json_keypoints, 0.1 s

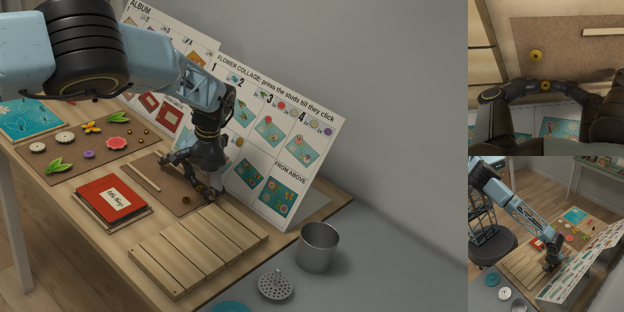R 896 -138 829, 1 8 -100, 22 97 8, 15, tips 0 -21 158, 30 125 157, 0 17 160, -30 125 157. Base. Camera 110 -757 1666, 67 45 -59, 61 -79 10
{"arm": {"points": [894.5, -147.0, 948.6, 892.0, -155.1, 827.6, 899.9, -120.6, 830.3], "thumb": [0.0, -21.3, 157.7], "index": [30.3, 125.0, 156.6], "middle": [0.0, 17.4, 160.5], "ring": [-30.3, 124.6, 157.1]}, "base": [0.0, 0.0, 0.000]}

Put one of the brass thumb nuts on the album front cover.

{"arm": {"points": [894.5, -146.8, 947.4, 892.1, -153.9, 826.5, 899.7, -120.8, 829.2], "thumb": [0.0, -21.8, 157.3], "index": [30.3, 121.5, 159.6], "middle": [0.0, 15.5, 159.0], "ring": [-30.3, 123.2, 158.7]}, "base": [0.1, 0.0, 0.000]}
